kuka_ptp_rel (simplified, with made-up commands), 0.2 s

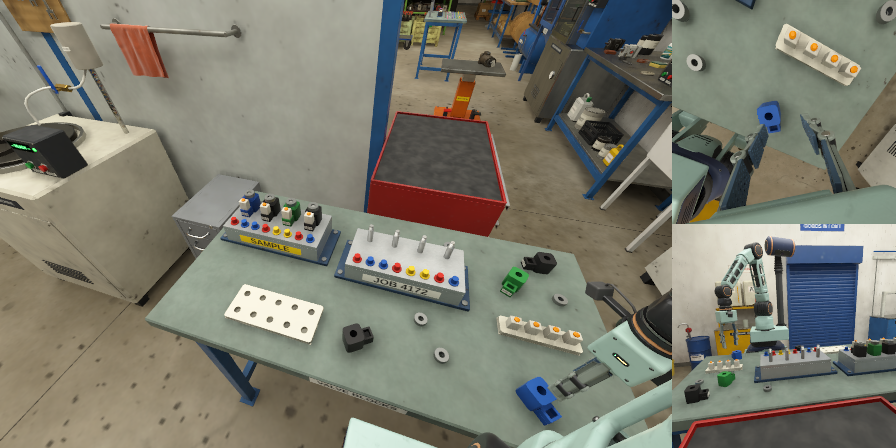R joints 27 6 -14 135 2 40 -83, 271 -206 102, -1 0 -100, 65 -76 -1, 60. Torso joints 399. Base. Head 17 44. Camera -1 159 640, 69 21 -69, 29 -96 0

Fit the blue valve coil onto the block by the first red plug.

PTP_REL {A1 -1.47, A2 -1.22, A3 0.72, A4 3.12, A5 -0.58, A6 -2.10, A7 4.84}
